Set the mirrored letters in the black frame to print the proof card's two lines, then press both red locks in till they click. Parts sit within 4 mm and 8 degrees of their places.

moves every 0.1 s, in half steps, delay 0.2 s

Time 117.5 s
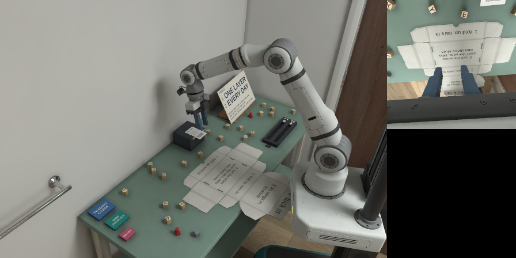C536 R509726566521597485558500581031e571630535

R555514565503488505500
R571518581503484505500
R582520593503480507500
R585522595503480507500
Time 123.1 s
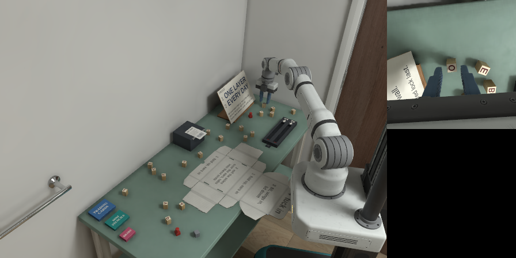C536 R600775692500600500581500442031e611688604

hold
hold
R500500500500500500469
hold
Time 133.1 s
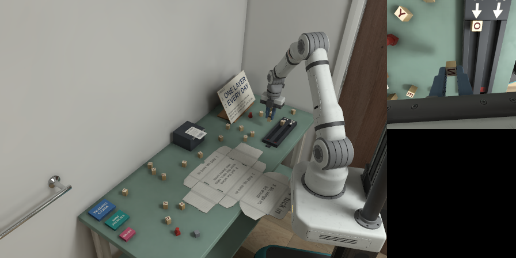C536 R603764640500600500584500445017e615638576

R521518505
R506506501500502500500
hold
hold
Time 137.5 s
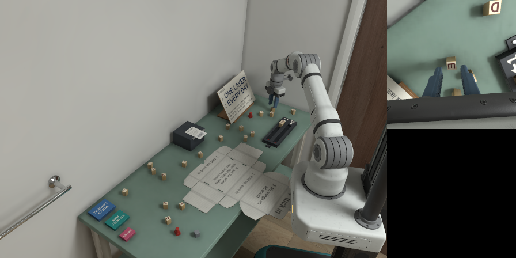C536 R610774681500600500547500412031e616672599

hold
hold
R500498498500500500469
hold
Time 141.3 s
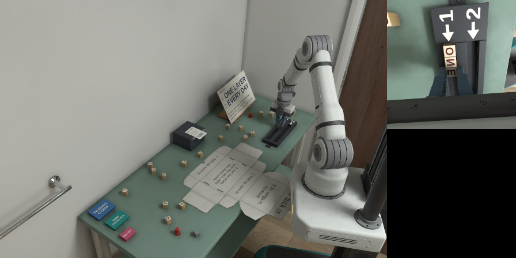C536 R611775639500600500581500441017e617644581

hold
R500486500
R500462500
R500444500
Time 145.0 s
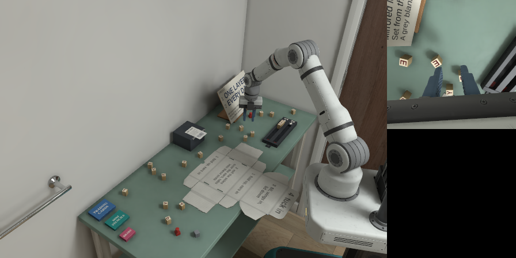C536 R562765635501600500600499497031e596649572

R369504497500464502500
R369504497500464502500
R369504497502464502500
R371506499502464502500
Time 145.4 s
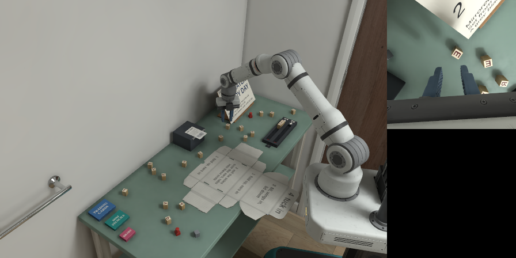C536 R535766635501600499597500524031e581661572

R381508497500466500500
R413518500500474500500
R449524501500484502500
R480516501
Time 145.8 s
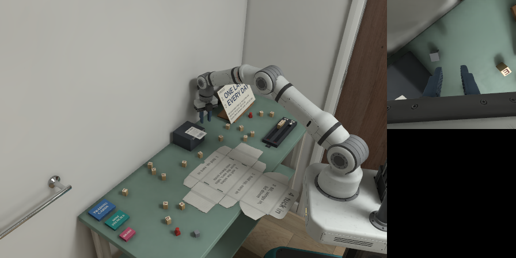C536 R509767634501600500588499547031e569680572

R494504501
hold
hold
hold
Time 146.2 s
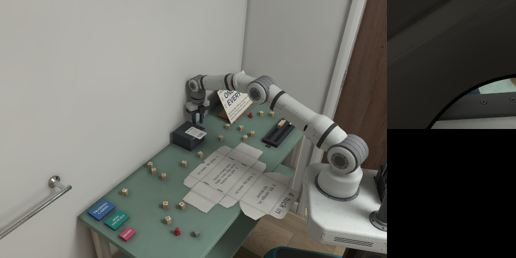C536 R504770634500600500586500551031e567684572

hold
R501516504
R503532507
R501538504
R500528502
R500514500
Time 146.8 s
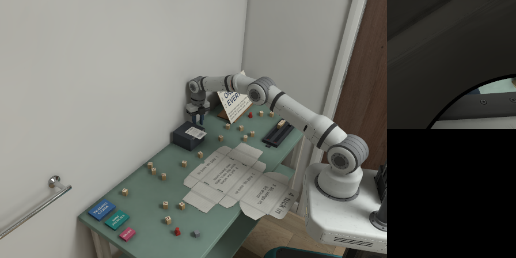C536 R505775635500600499586500551031e567688573

R500504500
hold
R502500500502500500469
hold
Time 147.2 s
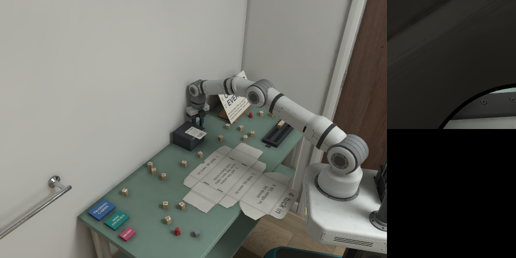C536 R505777635500600500586500551031e567689573

R500498500500500500500
hold
hold
hold
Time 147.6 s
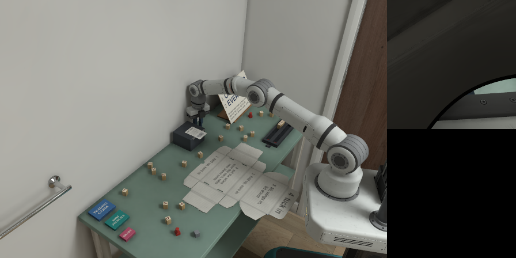C536 R505777635500600500586500551017e567688573

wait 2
R500478500
R506454499500498500500
R531432498500484500500
R563434499500466500500
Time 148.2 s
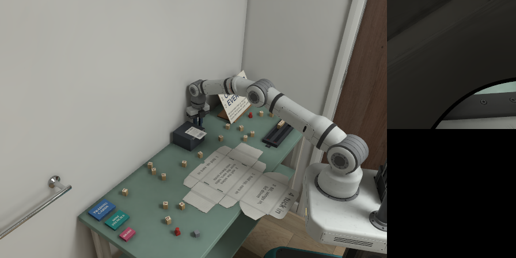C536 R505775635500600500586500551017e568685573

R595454502500448500500
R617482499498436500500
R628498498498432500500
R630500499500430500500
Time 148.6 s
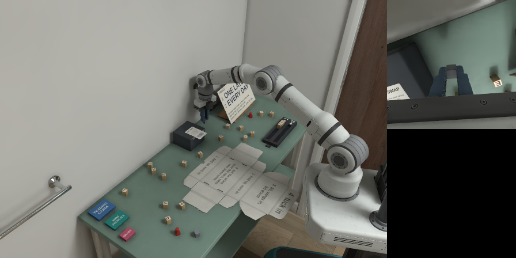C536 R519764635500600501568500573017e578665572

R630498499500430500500
R630498499500428500500
R628500498500428500500
R628500498500428500500
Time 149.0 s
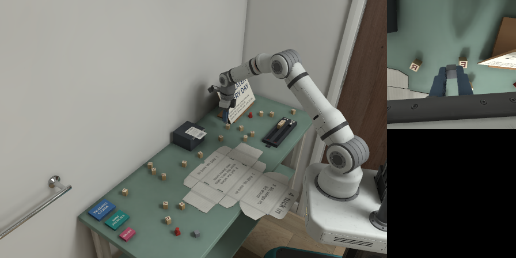C536 R546764635499600500525500597017e592651572

R628500498500430498500
R627500500500430498500
R627500500500428500500
R627498500500428500500
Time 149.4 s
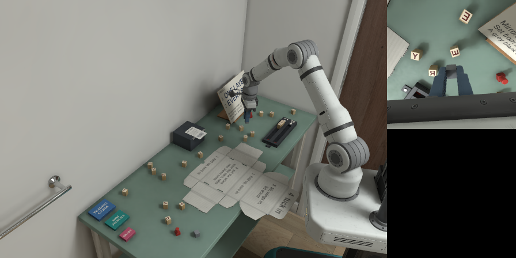C536 R573764635500600500474499597017e605643572

R624500498500432500500
R613504498500438500500
R581516500500454500500
R546524501500472498500
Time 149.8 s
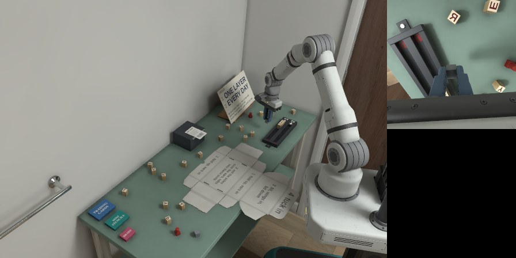C536 R599764634499600500431499572017e619638572

R516520500
hold
R500500500500500500500
hold
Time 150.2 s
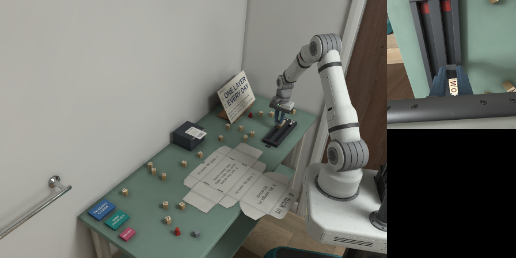C536 R608768635500600500419500559017e621639574

R500502500
R498512500
R498522498
R498528500
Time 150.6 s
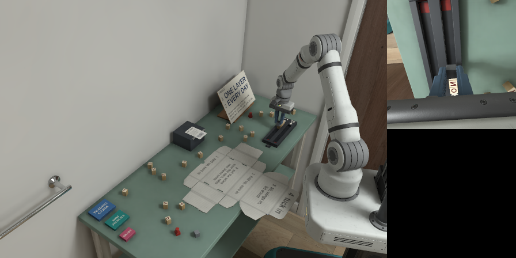C536 R608769635500600500419500559017e621640574

R502526500
R502520502
R503516505
R501512504
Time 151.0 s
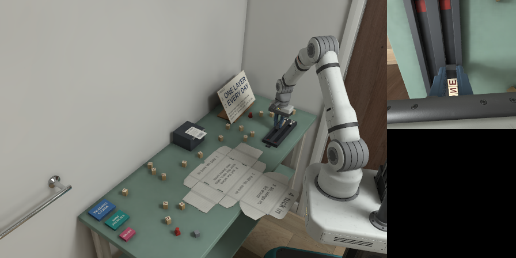C536 R608774635500600500419500559017e620643577

hold
R500502500
hold
hold
R500502500498500500514
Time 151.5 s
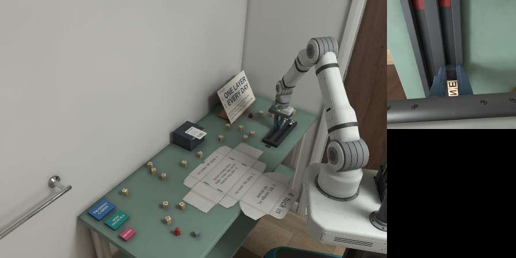C536 R608775635500600500419500559017e620644578

hold
hold
hold
R500484500
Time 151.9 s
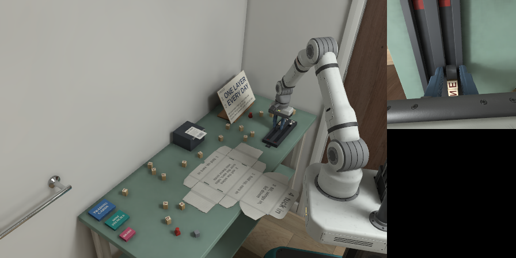C536 R608776635500600500419500559031e620644578

R500462500
R500444500
R500440500
R500454500
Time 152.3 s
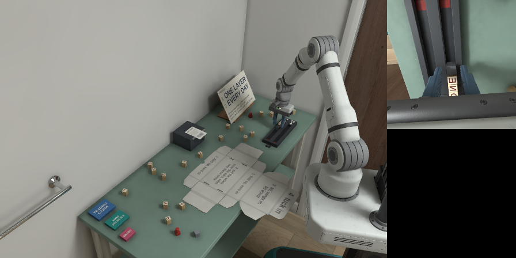C536 R608769635500600500419500559031e621641575

hold
R500496500
hold
hold
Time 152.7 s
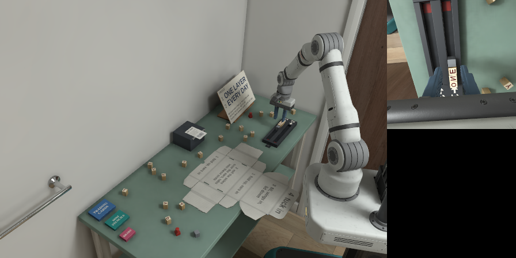C536 R608763635500600500419500559031e622637572

B503500500
B513500500
B524500500
B529500500
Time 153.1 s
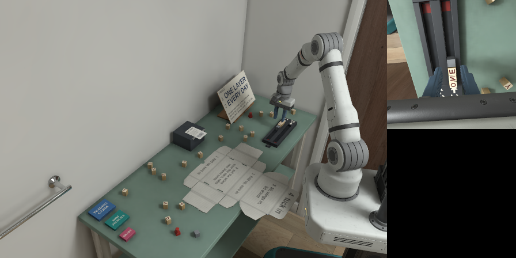C536 R607763635500600500419500559031e620637572

B526500500
B517500500
hold
hold
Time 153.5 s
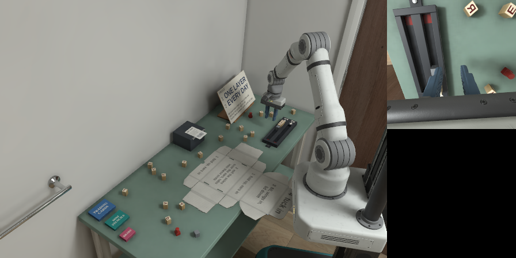C536 R596763637500600500419501559031e610637574

R498500498
R480500485500504500500
R458500470498510500500
R432500450498516500500
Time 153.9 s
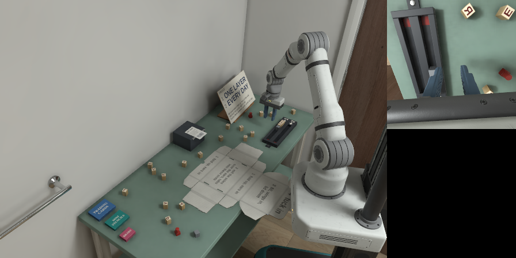C536 R594763636500600499420500560031e609637574

R408500436498520500500
R395500426498522500500
R394502424496522501500
R394502422496522501500
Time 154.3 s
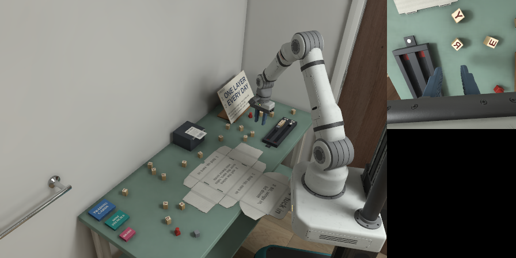C536 R577763624500600498429501570031e600635568

R392502424496524501500
R392502422498524502500
R392502424498524502500
R392500424495524503500
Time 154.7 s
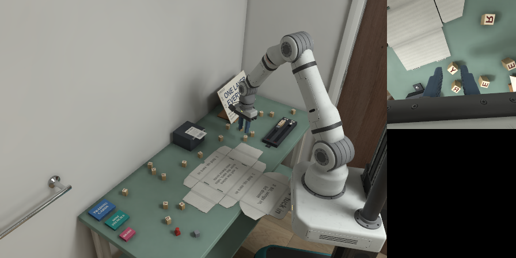C536 R554764608499600496441502581031e588634561

R392502424495524503500
R392502424498522502500
R392502424498522502500
R392500426497524504500
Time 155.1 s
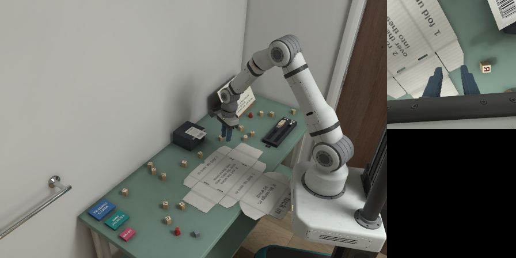C536 R532764592497600495456503590031e577635553

R392502426495524503500
R392502426495524503500
R392502424497522504500
R392502424497522504500
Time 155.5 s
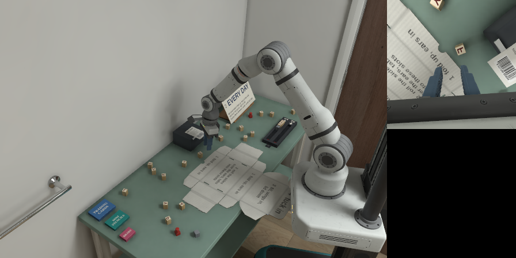C536 R509765576494600493472505596031e565638545

R392500426497524504500
R390502425497524504500
R392502426497524504500
R392502424499524504500
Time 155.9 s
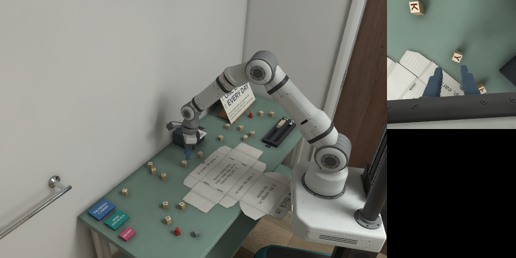C536 R486765560491599493488506599031e555645537

R392500426499524504500
R392500426497522504500
R390502425497522504500
R390502425499522504500
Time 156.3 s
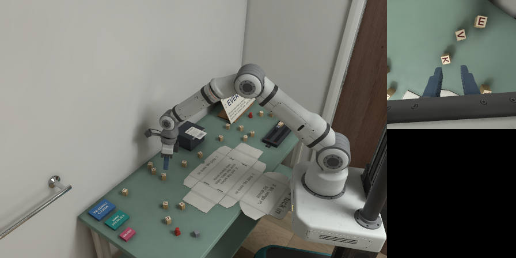C536 R463765544488599494505507600031e544654528

R392502426499524504500
R395502428499522504500
R403506433499520504500
R426516451499516504500
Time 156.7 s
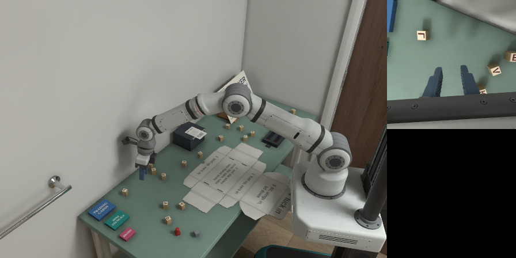C536 R440766529485599495521508597031e533670519

R456522471499510504500
R481514489
R494504497
hold
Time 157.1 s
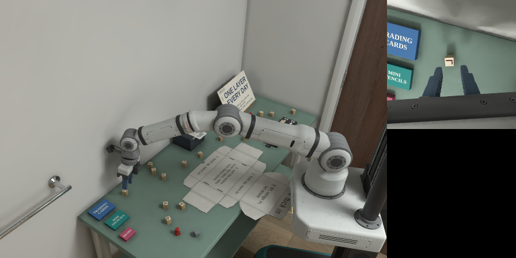C536 R429769521483599497529508595031e528684515

R500500502500500500500
hold
hold
R498516498
R496532497500502500500
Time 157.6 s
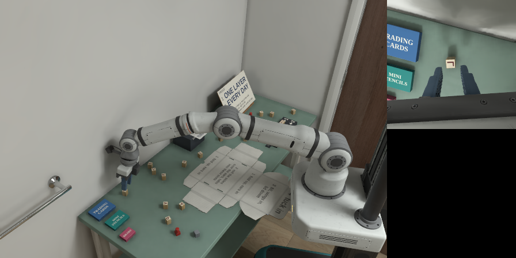C536 R429769522483598497529508595031e528684515

R494540497
R494532497
R498516498
hold
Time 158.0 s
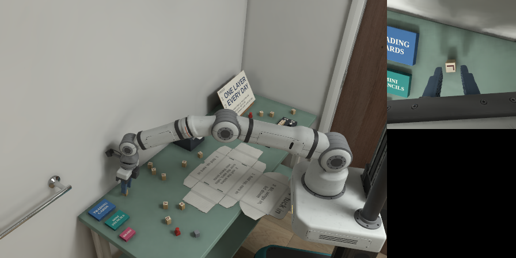C536 R428776521483599497530508595031e527690515

R500498500
R500500500500500500469
hold
hold
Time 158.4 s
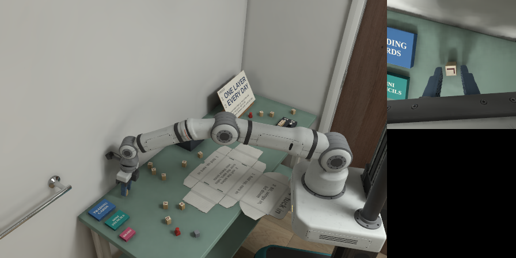C536 R428777521483598497530508595031e526691515

hold
hold
hold
hold
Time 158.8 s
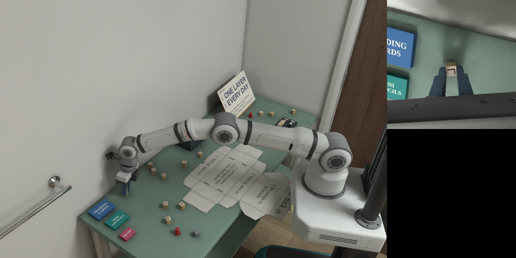C536 R428777521483599497530508595017e526691515

hold
R500474500
R505450505500502500500
R529432520500510500500
R561436539500518500500
R591456558502526500500
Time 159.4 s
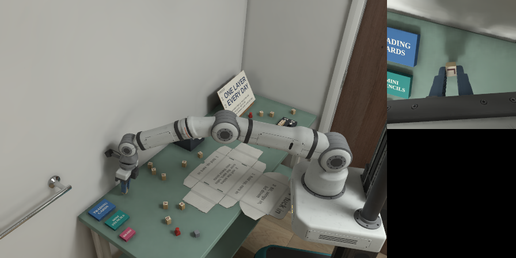C536 R429771522483598497531508595017e528682515

R608482566502532498500
R615500571503536496500
R615502571501536496500
R617500572500536498500
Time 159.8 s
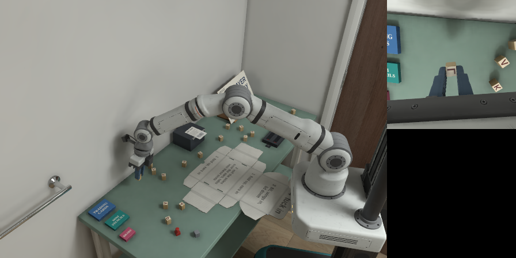C536 R448763534482598501549508587017e540658521

R615500573502534498500
R615500571503534496500
R615500571503536496500
R615500571500536498500
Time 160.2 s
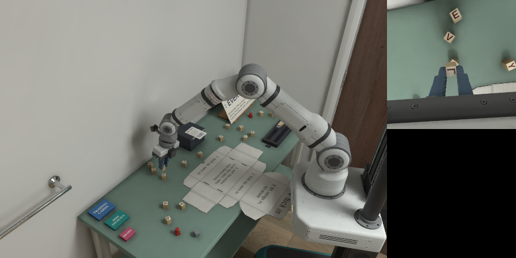C536 R471764549484599506569507572017e551645527

R615500571500536498500
R613500571503536496500
R613500571503534496500
R613500571500534498500
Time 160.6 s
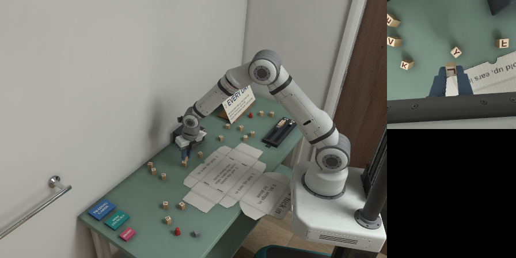C536 R496764564487599510586506551017e562636534

R615500571500536498500
R615498571501536496500
R613498571503534496500
R613500571503534496500
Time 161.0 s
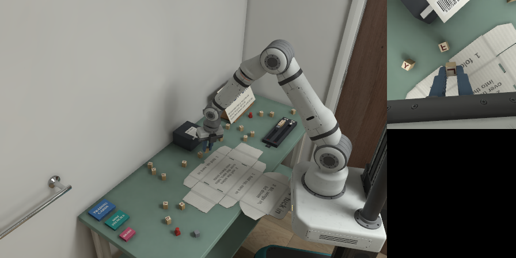C536 R520764578491599513596505528017e573631541

R613500571500536498500
R613500571500536498500
R615498571501536496500
R613498571501534496500
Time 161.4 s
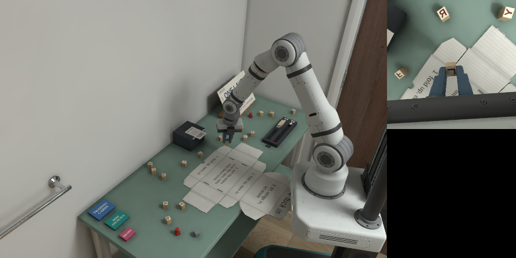C536 R543764593496599515600504503017e584628549

R613500571500534498500
R615500571500534498500
R615500571501536496500
R613500571501536496500
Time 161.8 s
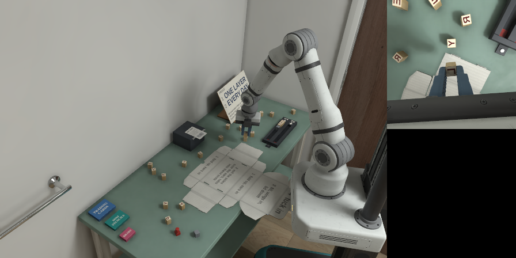C536 R567764608501599515597503478017e595628556

R611500571501534496500
R609500570500534498500
R602504563500532498500
R576514547500524498500
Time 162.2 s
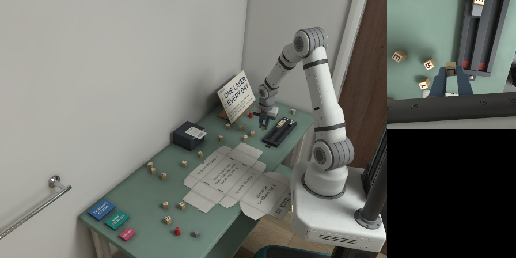C536 R591764622506599514589501454017e606630564

R544522531500514498500
R518516515
hold
R500500500
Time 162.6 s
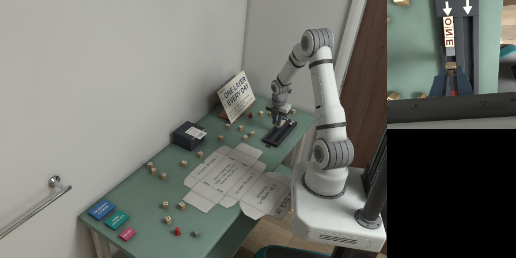C536 R605767631509599512581500441017e611633570

hold
R498504500
R496514499
R496526499
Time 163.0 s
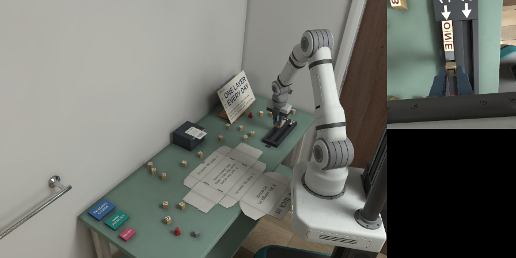C536 R606767631509599512581500441017e611634570

R498530500
R500526500
R502520502
R501516504
